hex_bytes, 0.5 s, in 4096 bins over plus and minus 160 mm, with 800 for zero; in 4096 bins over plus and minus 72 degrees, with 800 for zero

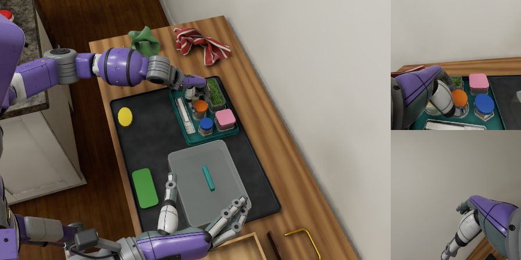R 36 519 209, 37 13 92, 93 -7 -37, 96, tips 15 -12 123, 21 106 124, 4 106 125, -13 107 122. L 55 960 702, 25 93 -28, -74 0 -67, 29, tips 15 -15 124, 15 -72 125, 6 -45 63, -10 -42 56. Base. Camera 1897, 3 85 53, 100 -4 0

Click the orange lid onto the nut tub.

8008008008008008000008008008008008008008008008008008008007C080489D800800800DD980D7987D88128657CD8008017F3800800800800800800
